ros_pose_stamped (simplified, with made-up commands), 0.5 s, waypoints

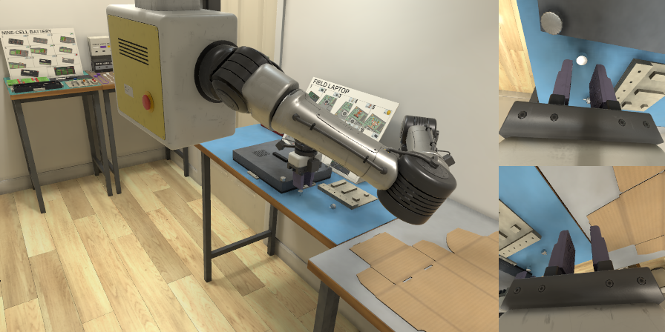R 456 -397 124, 0 0 -100, -41 -91 0, 24. L 376 -113 52, 0 0 -100, 100 -8 0, 27. Base. Camera -433 -840 624, 57 70 -44, 79 -62 3
right_pose: {position: {x: 0.4565, y: -0.3970, z: 0.1237}, orientation: {x: -0.978, y: 0.209, z: 0.001, w: 0.001}}
right_gripper: {position: 0.0243}
left_pose: {position: {x: 0.3758, y: -0.1133, z: 0.0520}, orientation: {x: 0.735, y: 0.678, z: 0.001, w: 0.000}}
left_gripper: {position: 0.0265}
base: {forward: 0.0000, left: 0.0000, turn_left: 0.000}

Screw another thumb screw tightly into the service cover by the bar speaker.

right_pose: {position: {x: 0.4568, y: -0.3968, z: 0.1242}, orientation: {x: -0.978, y: 0.209, z: 0.001, w: 0.001}}
left_pose: {position: {x: 0.3757, y: -0.1078, z: 0.0237}, orientation: {x: 0.735, y: 0.678, z: 0.001, w: 0.000}}
base: {forward: 0.0001, left: 0.0000, turn_left: 0.000}
